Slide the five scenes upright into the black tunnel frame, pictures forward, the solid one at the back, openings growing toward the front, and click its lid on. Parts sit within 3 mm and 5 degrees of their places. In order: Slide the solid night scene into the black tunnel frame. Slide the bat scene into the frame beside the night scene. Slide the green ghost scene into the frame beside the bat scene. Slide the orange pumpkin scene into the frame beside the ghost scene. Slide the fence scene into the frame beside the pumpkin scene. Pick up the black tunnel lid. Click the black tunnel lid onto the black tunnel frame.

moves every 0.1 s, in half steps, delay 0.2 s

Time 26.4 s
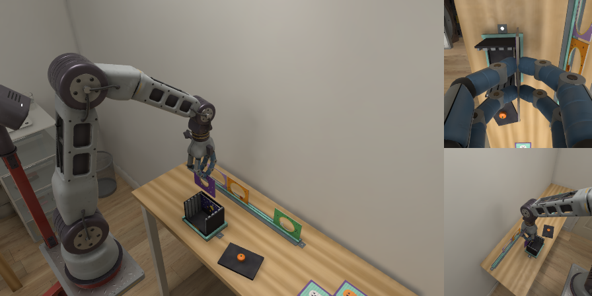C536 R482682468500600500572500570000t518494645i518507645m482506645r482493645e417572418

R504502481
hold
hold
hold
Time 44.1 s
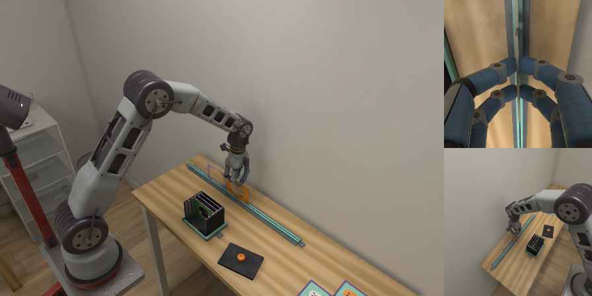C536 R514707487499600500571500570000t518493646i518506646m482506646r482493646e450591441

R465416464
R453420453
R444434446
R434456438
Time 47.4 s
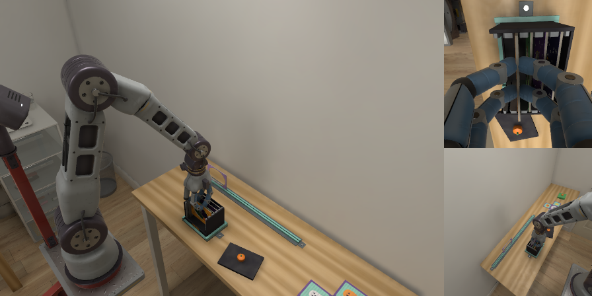C536 R479705453500600499572500569000t518493646i518506646m482506646r482494646e423573420

R500498500t500499500i500501500m500501500r500499500
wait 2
Rt500500499i500500499m500500499r500500499
Rt500497500i500502500m500502500r500498500
Rt500495500i500506500m500505500r500494500
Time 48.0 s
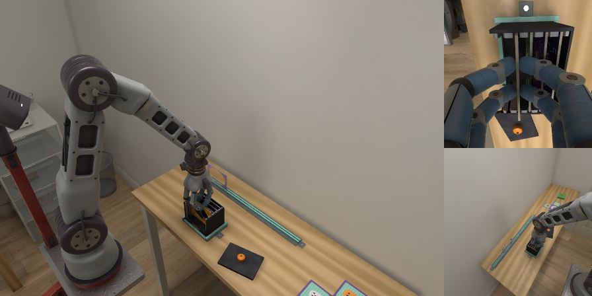C536 R479705453500600499572500569001t518491646i518508646m482509646r482491647e423573419

Rt500495500m500505500
Rt500497500m500504500
Rr500499500
hold
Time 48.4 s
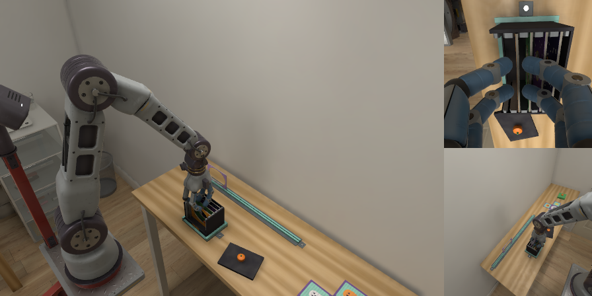C536 R479705453500600499572500569011t518486646i518513646m482513646r482486646e423573419

hold
R502482506t500496500i500505500m500505500r500495500
R503466516
R511456541
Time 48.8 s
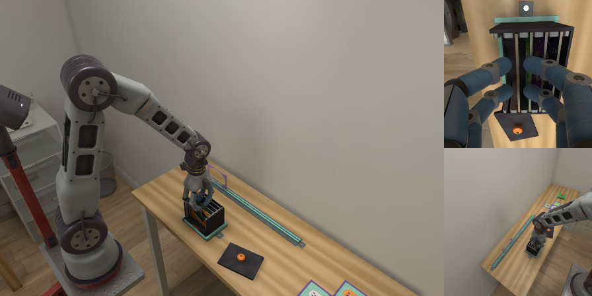C536 R479704453500600499572500569013t518485646i518514646m482514646r482486647e423573419

R519460565
R525472591
R527488606
R530498613
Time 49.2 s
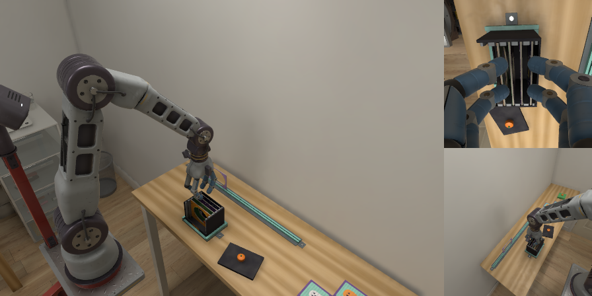C536 R481696463500600499572500569021t518482646i518519646m482519646r482481647e421573420

R530502613
R530508613
R529514612
R526522596
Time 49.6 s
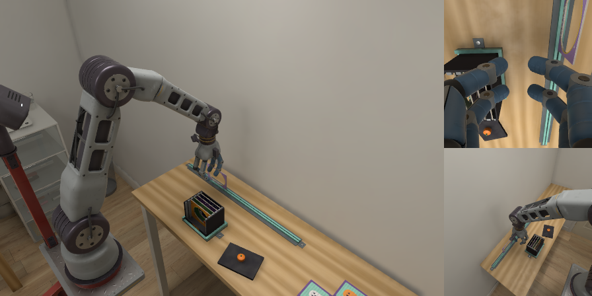C536 R487695486500600499572501569021t518482646i518519646m482519646r482481647e429578432

R522528578503500500500
R515528555
R510522536
R504510517
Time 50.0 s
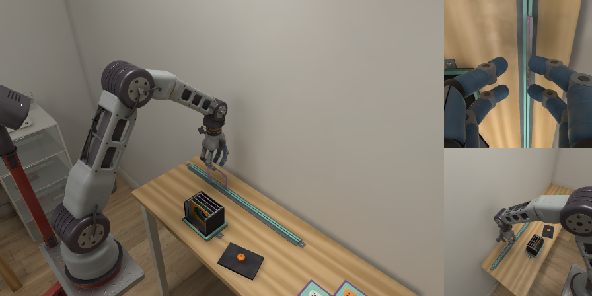C536 R492700505499600499572501569021t518482646i518519646m482519646r482481647e437586446

R501504507
hold
R500500500
R500502500
R500512500
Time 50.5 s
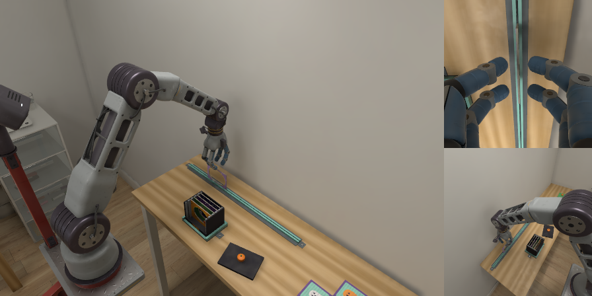C536 R493702509500600500572500569021t518482646i518519646m482519646r482481647e439589450

R500524500500498500500i500499500m500499500r500502500
R500532500t500503500i500496500m500496500r500504500
R500532500t500504499i500493498m500493498r500507498
R500524500t500500501i500500501m500500501r500501500
